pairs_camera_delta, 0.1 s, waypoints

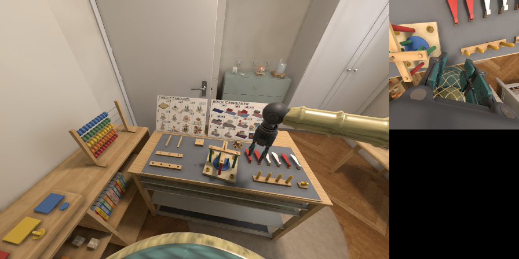R 309 119 644, 0 79 62, 78 39 -49, 39. Base. Camera 700, 0 -79 -61

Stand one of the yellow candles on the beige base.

position x=+40 y=+60 z=+21 rotation rx=+0.0 ry=-20.2 rz=-16.3 | base forward=+0 left=+0 turn_left=+0.0
